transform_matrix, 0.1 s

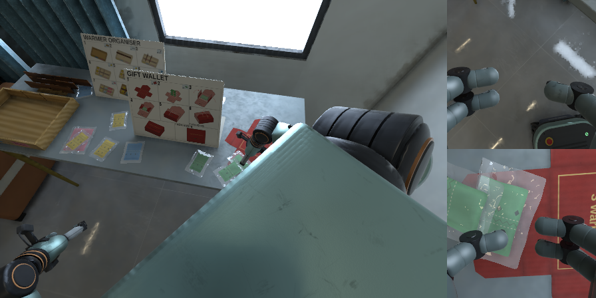R 318 -380 819, 19 5 -98, 29 -96 0, 24, tips 0 -21 130, 12 20 130, -12 20 130. L 468 253 934, 56 -12 -82, -21 -98 0, 40, tips 0 29 130, 12 -28 131, -12 -28 131. Base. Camera 101 -46 1548, 37 -34 -87, -68 -74 0
right matrix: 0.938 0.286 0.195 0.318 0.281 -0.958 0.054 -0.380 0.202 0.004 -0.979 0.819; gripper: 0.024; thumb: 0.000 -0.021 0.130; index: 0.012 0.020 0.130; middle: -0.012 0.020 0.130
left matrix: 0.800 -0.208 0.563 0.468 -0.172 -0.978 -0.118 0.253 0.575 -0.003 -0.818 0.934; gripper: 0.040; thumb: 0.000 0.029 0.130; index: 0.012 -0.028 0.131; middle: -0.012 -0.028 0.131
base: 0.000 0.000 0.000

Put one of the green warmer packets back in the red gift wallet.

right matrix: 0.938 0.286 0.195 0.318 0.281 -0.958 0.054 -0.380 0.202 0.004 -0.979 0.810
left matrix: 0.800 -0.208 0.563 0.468 -0.171 -0.978 -0.118 0.253 0.576 -0.002 -0.818 0.934
